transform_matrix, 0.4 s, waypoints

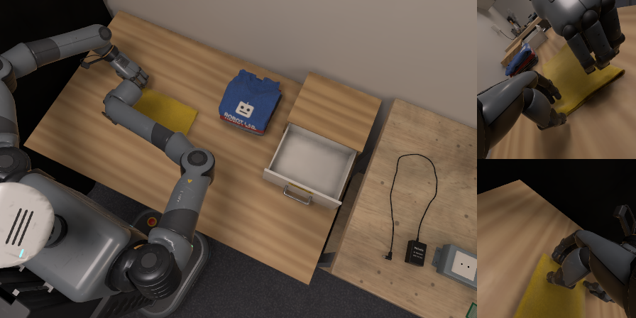R 432 282 68, -1 -7 -100, -1 100 -7, 31, tips 17 23 123, 26 70 124, 6 71 124, -15 71 121. L 559 327 44, -1 -6 -100, -6 100 -6, 30, tips 17 -23 123, 26 -70 124, 6 -70 124, -15 -70 121. Base. Camera 193 -369 1196, 26 16 -95, 52 -86 0
right matrix: -1.000 -0.008 -0.006 0.432 -0.008 0.998 -0.067 0.282 0.006 -0.067 -0.998 0.068; gripper: 0.031; thumb: 0.017 0.023 0.123; index: 0.026 0.070 0.124; middle: 0.006 0.071 0.124; ring: -0.015 0.071 0.121
left matrix: -0.998 -0.057 -0.011 0.559 -0.057 0.997 -0.058 0.327 0.014 -0.058 -0.998 0.044; gripper: 0.030; thumb: 0.017 -0.023 0.123; index: 0.026 -0.070 0.124; middle: 0.006 -0.070 0.124; ring: -0.015 -0.070 0.121
base: 0.000 0.000 0.000

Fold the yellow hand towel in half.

right matrix: -0.998 -0.060 0.001 0.428 -0.060 0.996 -0.073 0.295 0.004 -0.073 -0.997 0.061; index: 0.026 0.070 0.125; middle: 0.006 0.071 0.125
left matrix: -0.998 -0.064 -0.011 0.558 -0.063 0.996 -0.058 0.326 0.015 -0.058 -0.998 0.042; ring: -0.014 -0.071 0.121
